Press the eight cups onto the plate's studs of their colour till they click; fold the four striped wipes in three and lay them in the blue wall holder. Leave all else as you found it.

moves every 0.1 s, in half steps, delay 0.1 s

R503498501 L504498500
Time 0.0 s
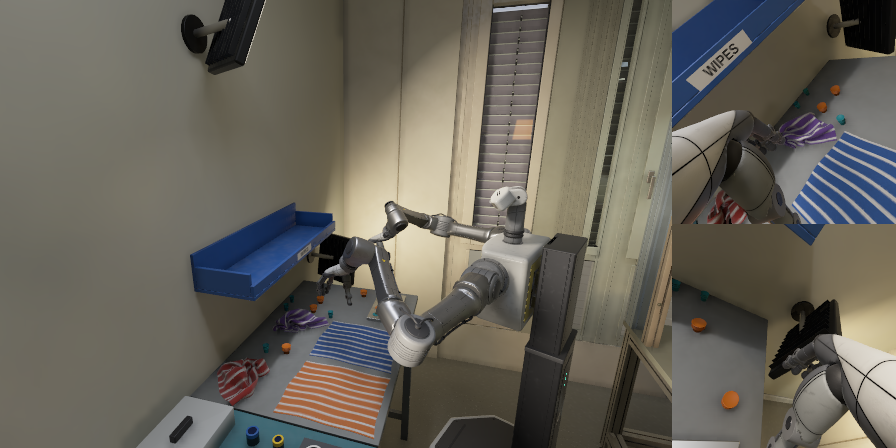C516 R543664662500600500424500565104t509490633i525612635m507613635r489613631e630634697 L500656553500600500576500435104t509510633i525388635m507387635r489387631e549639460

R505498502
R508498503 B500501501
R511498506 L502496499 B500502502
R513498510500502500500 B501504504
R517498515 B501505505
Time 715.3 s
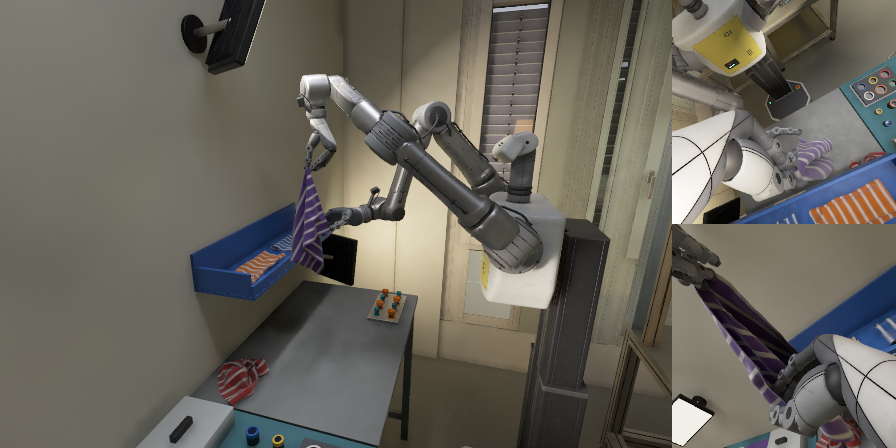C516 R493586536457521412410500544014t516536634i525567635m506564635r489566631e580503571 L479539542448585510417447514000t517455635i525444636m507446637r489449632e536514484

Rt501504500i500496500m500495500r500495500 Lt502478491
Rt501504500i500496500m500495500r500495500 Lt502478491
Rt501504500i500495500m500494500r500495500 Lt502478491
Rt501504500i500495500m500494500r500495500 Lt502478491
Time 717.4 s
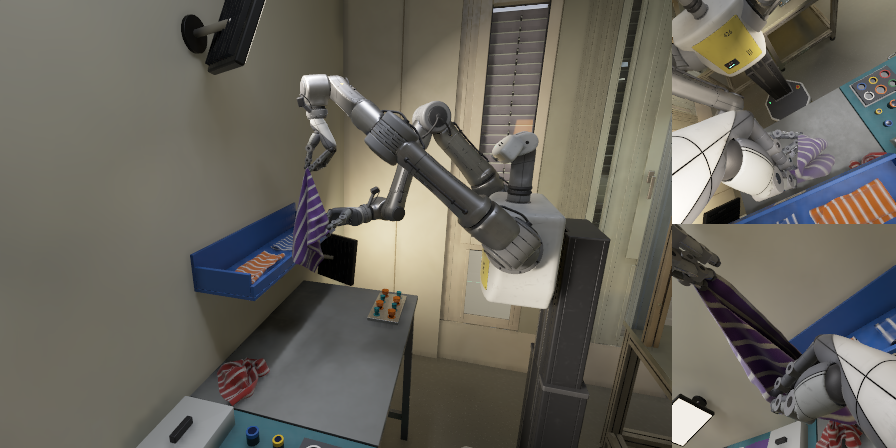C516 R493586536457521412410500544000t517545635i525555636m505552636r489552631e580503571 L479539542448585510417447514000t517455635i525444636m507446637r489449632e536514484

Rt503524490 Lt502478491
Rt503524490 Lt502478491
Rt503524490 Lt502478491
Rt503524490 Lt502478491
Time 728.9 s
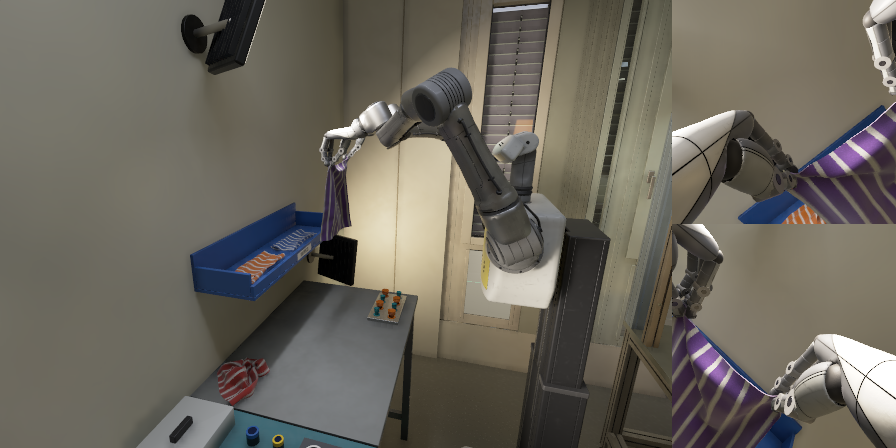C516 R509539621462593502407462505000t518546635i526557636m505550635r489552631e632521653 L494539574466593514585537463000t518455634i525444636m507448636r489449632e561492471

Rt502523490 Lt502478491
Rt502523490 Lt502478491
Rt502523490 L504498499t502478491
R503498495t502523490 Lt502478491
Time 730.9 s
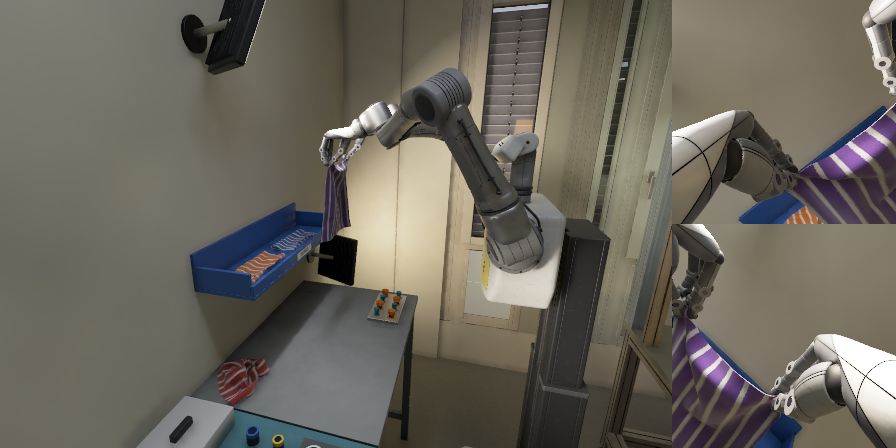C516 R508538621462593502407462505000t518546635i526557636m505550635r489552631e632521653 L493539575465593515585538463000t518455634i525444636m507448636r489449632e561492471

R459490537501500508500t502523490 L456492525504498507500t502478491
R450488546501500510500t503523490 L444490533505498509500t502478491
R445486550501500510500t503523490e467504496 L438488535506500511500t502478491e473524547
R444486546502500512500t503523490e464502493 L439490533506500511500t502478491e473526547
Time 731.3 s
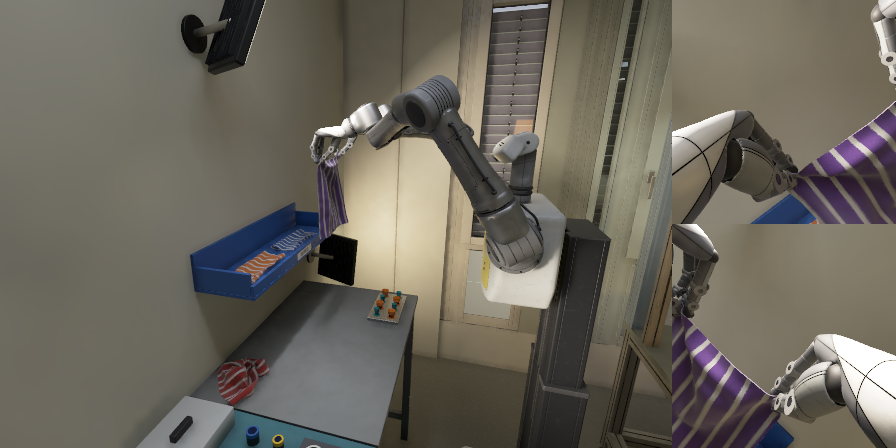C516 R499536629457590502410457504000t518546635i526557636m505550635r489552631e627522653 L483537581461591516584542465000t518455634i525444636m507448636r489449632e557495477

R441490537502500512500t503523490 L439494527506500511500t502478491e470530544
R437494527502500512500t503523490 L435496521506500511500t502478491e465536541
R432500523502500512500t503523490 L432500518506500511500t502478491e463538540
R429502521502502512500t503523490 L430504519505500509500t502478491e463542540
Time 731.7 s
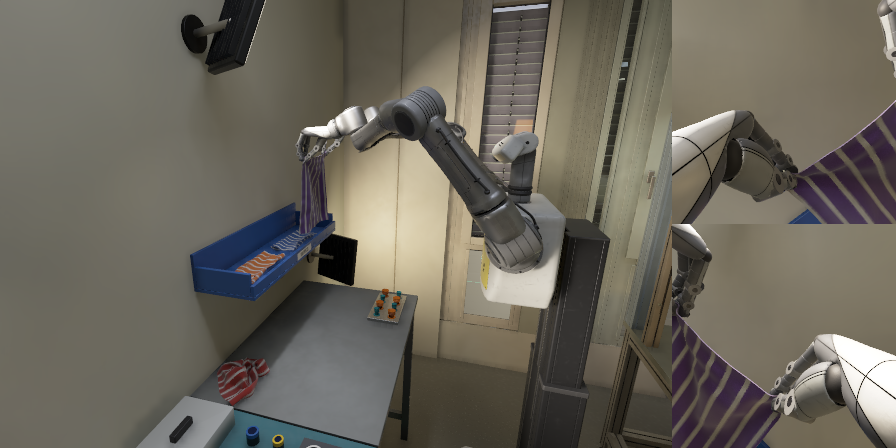C516 R486535637451587502413451504000t518546635i526557636m505550635r489552631e619523651 L469536587455587519581549466000t518455634i525444636m507448636r489449632e552500485

R429504520499502511500t503523490 L430504519505500509500t502478491e463544542
R429504521499500511500t503523490 L433506520505500509500t502478491e466548543
R431504521501500510500t503523490 L432506518504500511500t502478491e464552544
R432506518501500510500t503523490 L434510518503500509500t502478491e465558546
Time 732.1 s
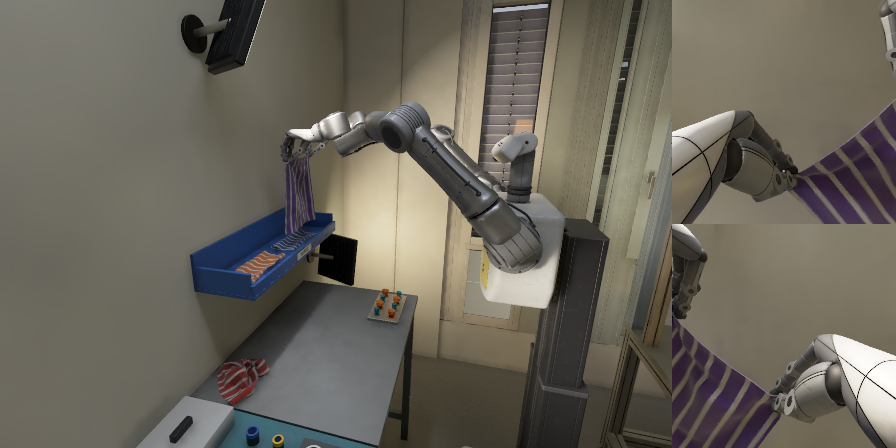C516 R470536642446584502416446504000t518546635i525556636m505550635r489552631e608525648 L454537592451585521578553467000t518455634i525444636m507448636r489449632e545508493

R432514516501502508500t503523490 L436516517504500507500t502478491e465562547
R434524518502502506500t503523490 L438524516504500505500t502478491e468568549
R442526515502500506500t503523490 L443526513504500505500t502478491e472566547
R451524512t503523490 L453526511t502478491
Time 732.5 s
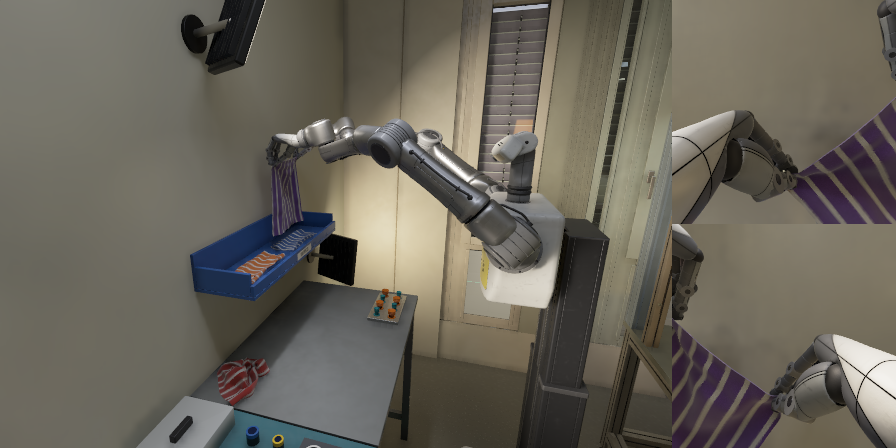C516 R455540647443582503418443504000t518546635i525556636m505550635r489552631e595529644 L441541597448582522576557468000t518455634i525444636m507448636r489449632e539518502

R465518508t503523490 L469518508t502478491
R478510503t503523490 L482510504501500504500t502478491
R493502498t503523490 L492502496t502478491
Rt503523490 Lt502478491
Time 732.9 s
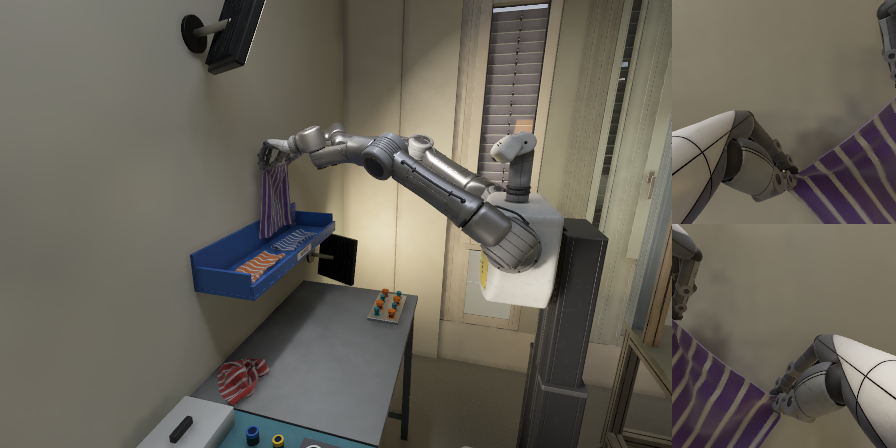C516 R448544650442581502419442504000t518546635i525556636m505550635r489552631e586534640 L433545599447581523575558468000t518455634i525444636m507448636r489449632e536527508

Rt503523490 Lt502478491
Rt503523490 Lt502478491
Rt503523490 Lt502478491
Rt503523490 Lt502478491
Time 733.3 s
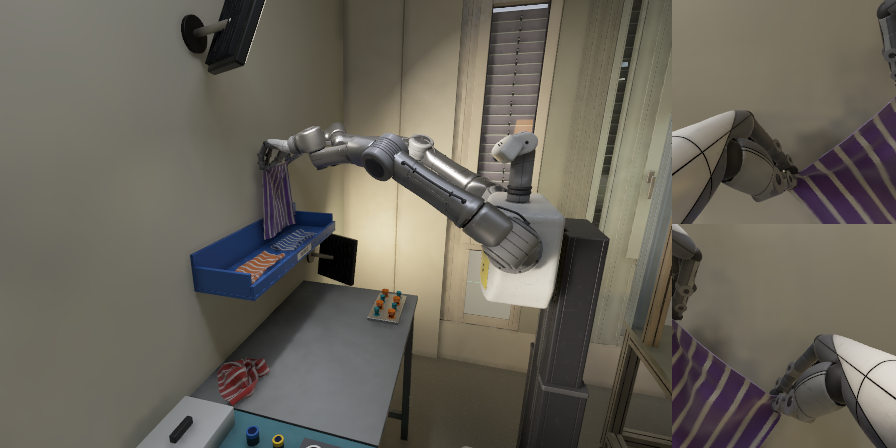C516 R448544649441581503419441504000t518546635i525556636m505550635r489552631e586534640 L433545599446581523575559469000t518455634i525444636m507448636r489449632e535528508

R502500493t503523490 Lt502478491
R504500492t503523490 L506500492t502478491
Rt503523490 Lt502478491
Rt503523490 Lt502478491
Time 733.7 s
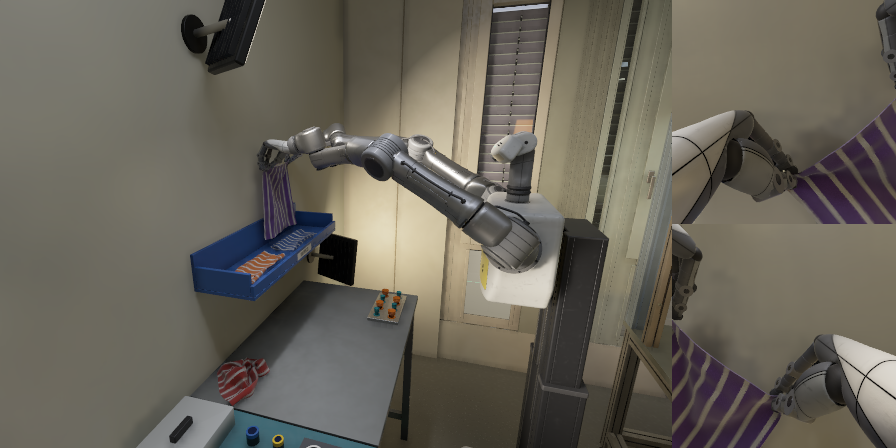C516 R448545649441581503419441504000t518546635i525556636m505550635r489552631e585534640 L433545599446581523575559469000t518455634i525444636m507448636r489449632e535528508

Rt503523490 Lt502478491
Rt503523490 Lt502478491
Rt503523490 L503500495t502478491
Rt503523490 Lt502478491
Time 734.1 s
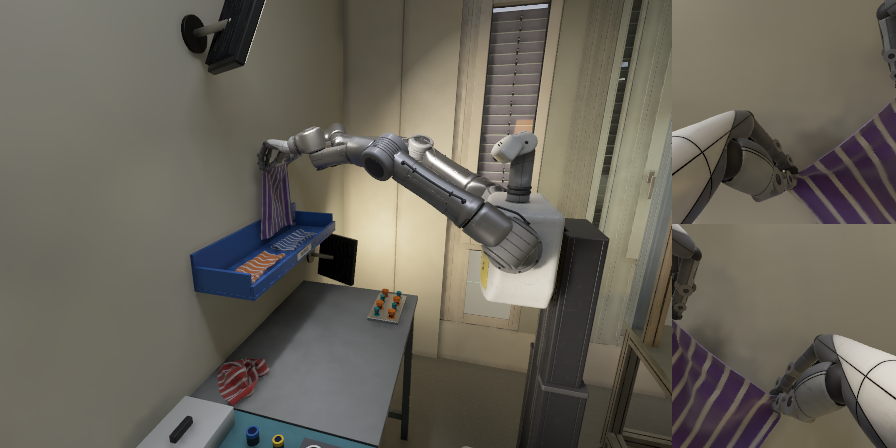C516 R448544649441581503419441504000t518546635i525556636m505550635r489552631e585534640 L433545599446581523575559469000t518455634i525444636m507448636r489449632e535528507

Rt503523490 Lt502478491
Rt503523490 Lt502478491
Rt503523490 Lt502478491
Rt503523490 Lt502478491
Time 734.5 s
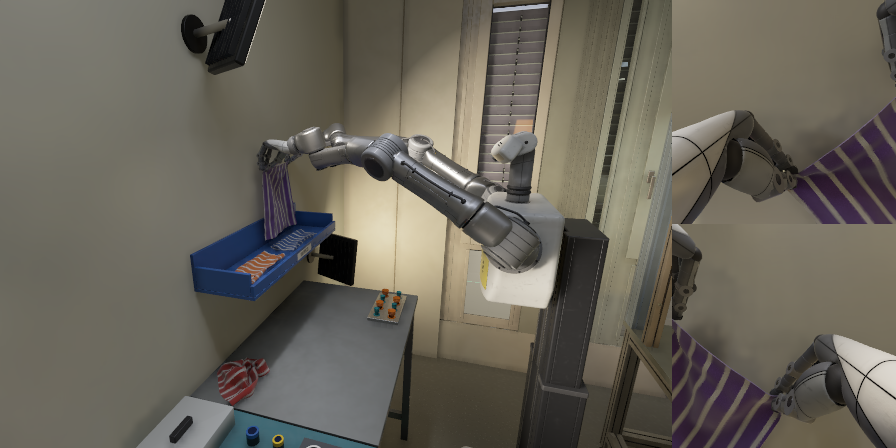C516 R448544649441581503419441504000t518546635i525556636m505550635r489552631e585534640 L433545599446581523575559469000t518455634i525444636m507448636r489449632e535528508

Rt503523490 Lt502478491
Rt503523490 Lt502478491
Rt503523490 Lt502478491
Rt503523490 Lt502478491
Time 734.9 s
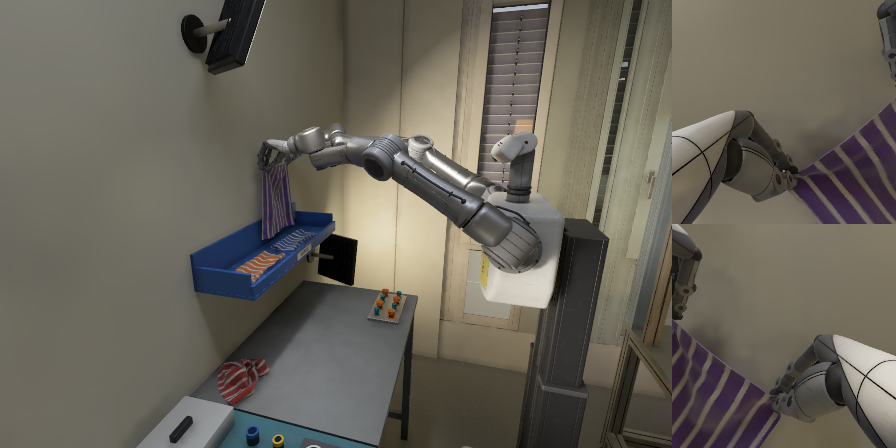C516 R448544649441581503419441504000t518546635i525556636m505550635r489552631e585534640 L433545599446581523575559469000t518455634i525444636m507448636r489449632e535528508

Rt503523490 Lt502478491
R504502494t503523490 L506502494t502478491
R506510494t503523490 L506510494t502478491
R508522493t503523490 L508522493499500498500t502478491
R511534494499502498500t503523490 L511534494t502478491
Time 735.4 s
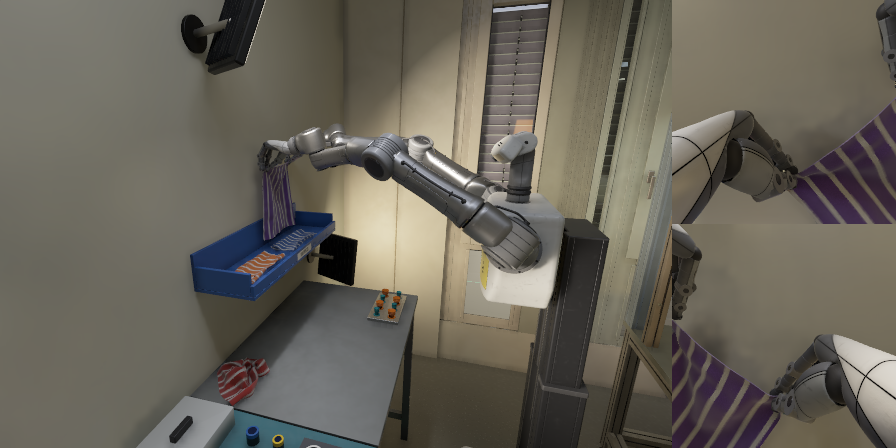C516 R448546649441581503419441504000t518546635i525556636m505550635r489552631e586534640 L433546599446581523575559469000t518455634i525444636m507448636r489449632e535528507

R516540492499502496500t503523490 L516538492499500496500t502478491
R527538487500500494500t503523490e513502513 L525538487497500492500t502478491e497496492
R539532483501500489500t503523490e521494512 L537532484497500491500t502478491
R547524478500500487500t503523490e523492511 L547524482494500487500t502478491
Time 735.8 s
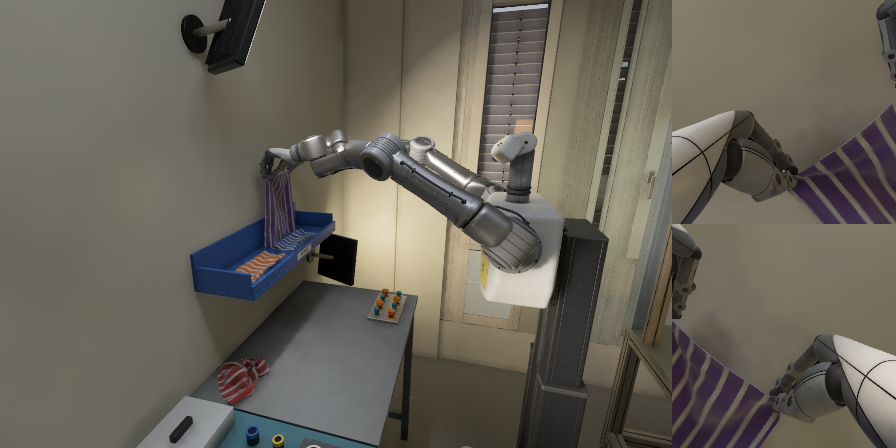C516 R450554649444583503417444505000t518546635i525556636m505550635r489552631e589535644 L436554598449583522576556468000t518455634i525444636m507448636r489449632e534526504

R552524479499500485500t503523490e523492511 L548522480494500487500t502478491
R550528479499500485500t503523490 L546526480493500485500t502478491
R544532481499500485500t502523490 L540532482496500487500t502478491
R539538483497500486500t502523490 L537538485496500487500t502478491
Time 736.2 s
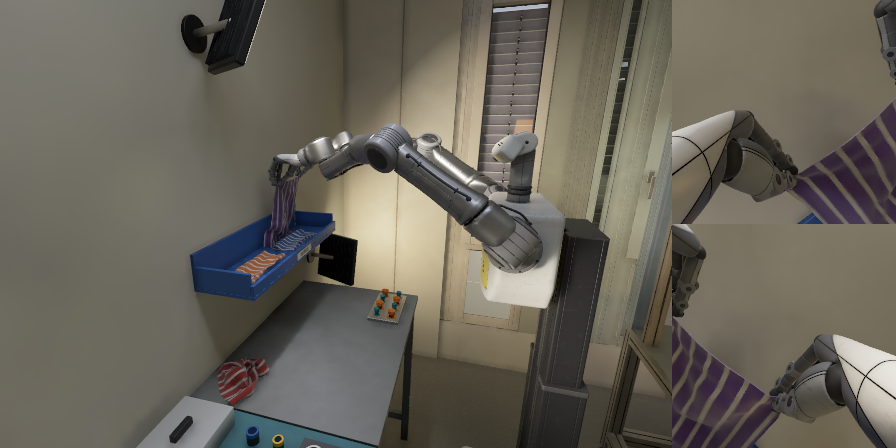C516 R460559645451587503413451505000t518546635i526556636m505550635r489552631e596533647 L445560595456588519581548466000t518455634i525444636m507448636r489449632e536521500

R536540482498498488500t502523490 L534540487494500489500t502478491
R537542484498498488500t502523490 L533538485494500489500t502478491
R539538483499500490500t502522490 L535538484495500491500t502478491e501500497
R535532484501500489500t502522490 L534534487497500491500t502478491
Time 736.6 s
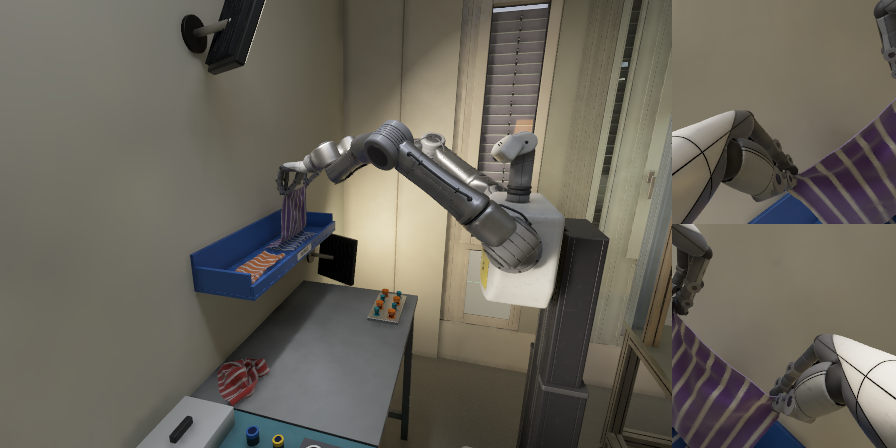C516 R468568643459591502409459505000t518546635i526557636m505550635r489552631e601533650 L452568593463592516584540464000t518455634i525444636m507448636r489449632e536519497

R529526486501500491500t502522491e504498501 L528526489497500492500t502478491
R522520489500500494500t502523491 L520518489497500492500t502478491
R514514491499500496500t502523491 L511514490t502478491
R506506494t502522491 L506506494t502478491
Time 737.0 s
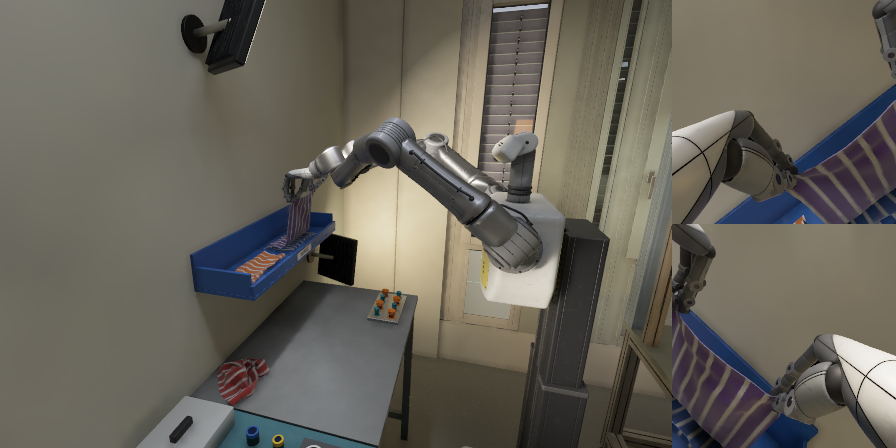C516 R474574641464593502407464505000t518546635i526557636m505550635r489552631e604533652 L458575591468594514586535463000t518455634i525444636m507448636r489449632e537518495

Rt502522490 Lt502478491
R503498497t502522491 Lt502478491
Rt502522491 Lt502478491
Rt502522491 Lt502478491
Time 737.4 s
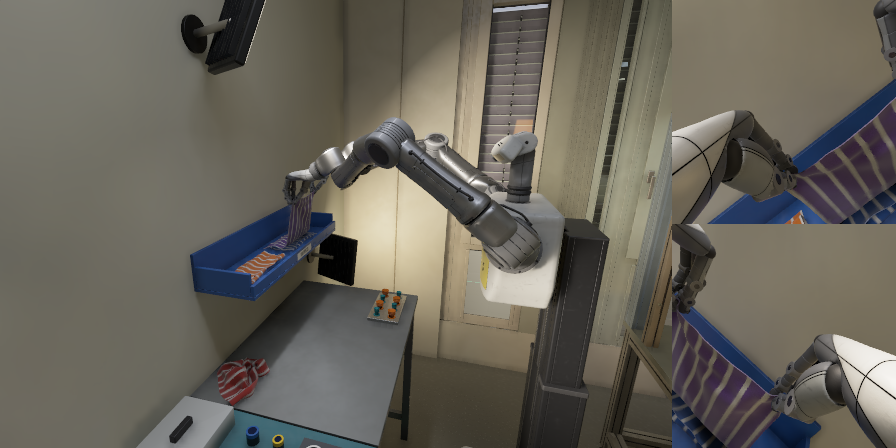C516 R475575641465594502406465505000t518546635i526557636m505550635r489552631e605533652 L459576591469594513587534463000t518455634i525444636m507448636r489449632e537518495

Rt502522491 Lt502478491
R501496496t502522491 Lt502478491
Rt502522491 L503496495t502478491
Rt502522491 Lt502478491
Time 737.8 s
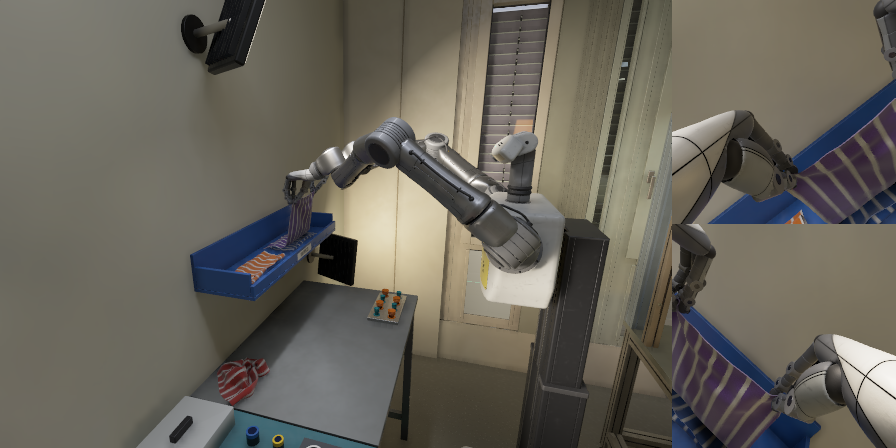C516 R475575641465594502406465505000t518546635i526557636m505550635r489552631e605533652 L459576591469594513587534463000t518455634i525444636m507448636r489449632e537518495

Rt502522491 Lt502478491
Rt502522491 Lt502478491
Rt502522491 Lt502478491
Rt502522491 Lt502478491
Rt502522491 L501500497t502478491
R494502500t502522491 L492504501t502478491
R480510504501500502500t502522491 L480510504501500504500t502478491
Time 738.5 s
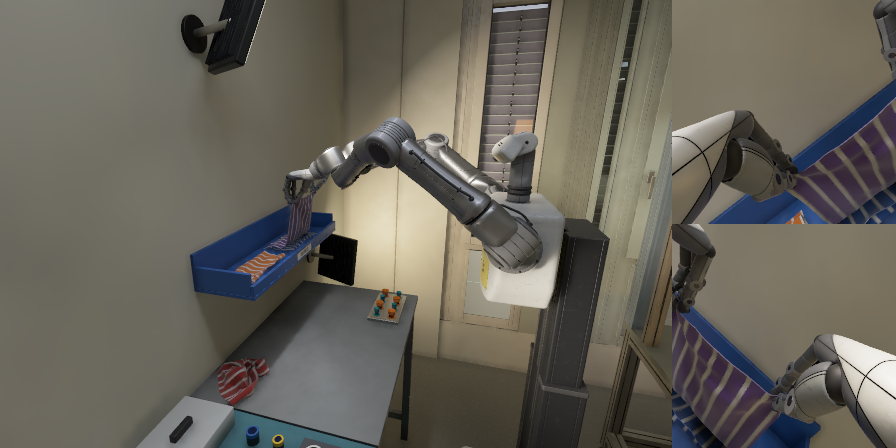C516 R475575641465594502406465505000t518546635i526557636m505550635r489552631e605533652 L459575591469594513587534463000t518455634i525444636m507448636r489449632e537518495

R465520509501500504500t502522491 L465520508502500506500t502478491
R456528513503502508500t502522491 L453528511503500508500t502478491
R456534513504504511500t502522491 L453534511506498511500t502478491e478550528
R461536511503506514500t502522491 L461538509506498513500t502478491
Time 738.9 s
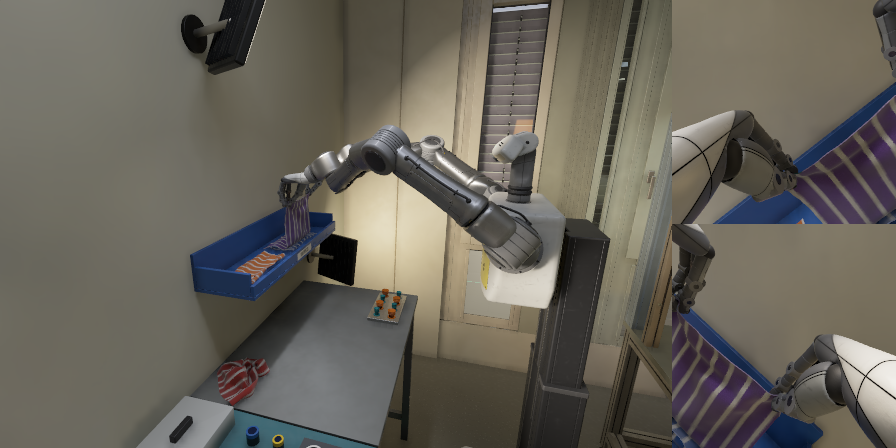C516 R468579643463593502407463505000t518546635i526557636m505550635r489552631e599537651 L452579593466593514585537463000t518455634i525444636m507448636r489449632e533524498

R469536508501508516500t502522491 L469538508507498515500t502478491
R471536508502510518500t502522490 L471536508508498516500t502478491
R468540506504510518500t502522490 L468538506507498515500t502478491
R465540508503508516500t502522490 L465540508507500515500t502478491e465580509
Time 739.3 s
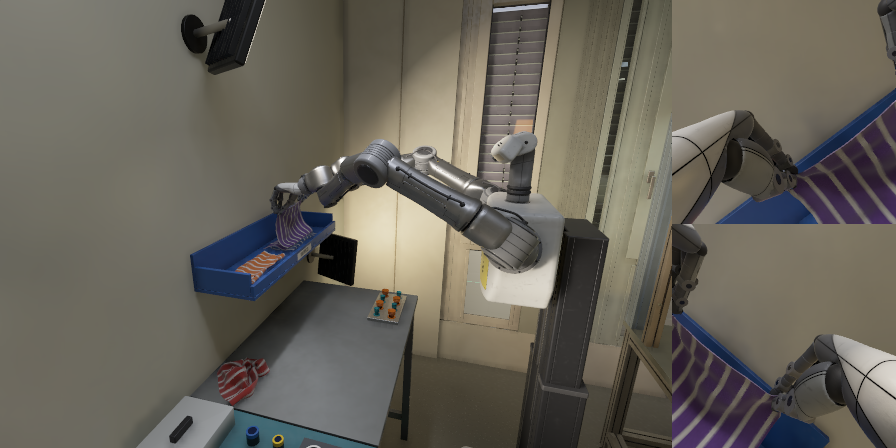C516 R460587646454589506412454510000t518546635i526557636m505550635r489552631e594548654 L444587596457589517582546467000t518455634i525444636m507448636r489449632e529533501

R463540508501508516500t502522491 L465542508507498515500t502478491e468584511
R465540508501508516500t502523491 L464542506507498515500t502478491
R467540509504510518500t502523491 L466540507507498515500t502478491
R471538508503508516500t502523491 L471538508507498515500t502478491
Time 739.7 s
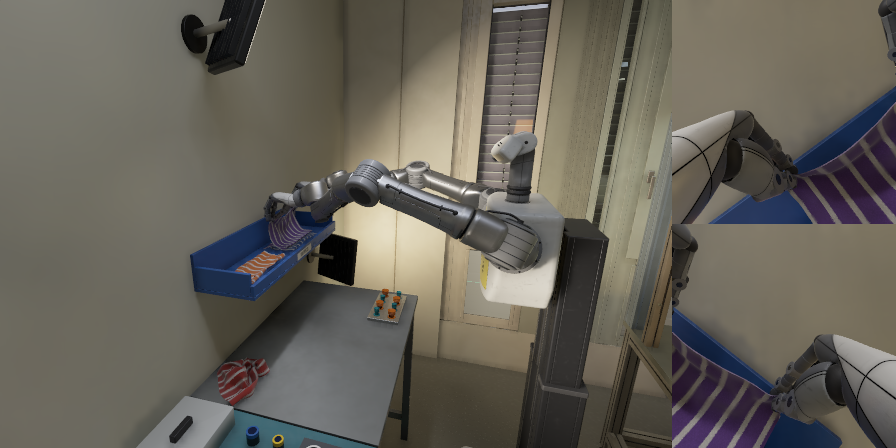C516 R451595648446583510418445514000t518546635i526557636m505550635r489552631e588564654 L435596598448583520577555470000t518455634i525444636m507448636r489449632e523546503

R494530500500504506500t502522490 L492528501504500505500t502478491
R520518491497498492500t502522490e497492499 L516520491498500494500t502478491
R537510485497494486500t502522490e512462504 L532510483496500487500t502478491
R543510484497494484500t502522491 L542512482495500485500t502478491
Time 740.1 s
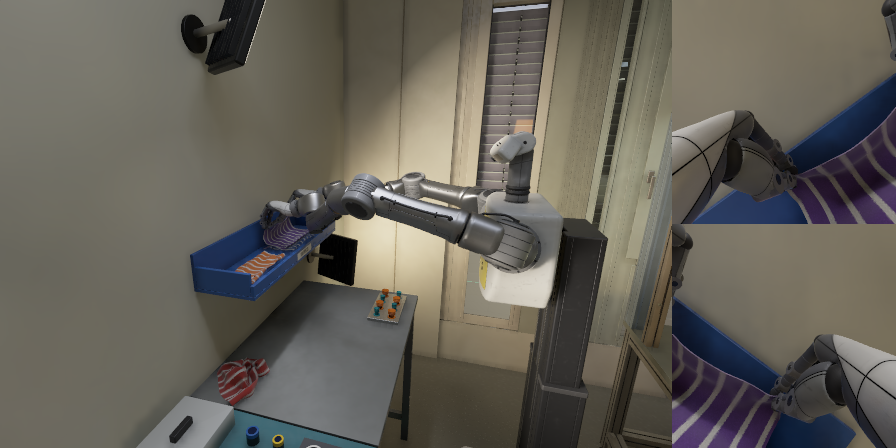C516 R449602650443582512420442516000t518546635i526557636m505550635r489552631e586572654 L432603600446581521576558471000t518455634i525445636m507448636r489449632e521554504

R540518487497494484500t502522491 L539518485495500485500t502478491
R534524489496496482500t502522491 L534524487493500485500t502478491e506490504
R530526488497496484500t502522491 L530526488493500485500t502478491e507488508
R529528486499496485500t502522491 L532528487495500485500t502478491
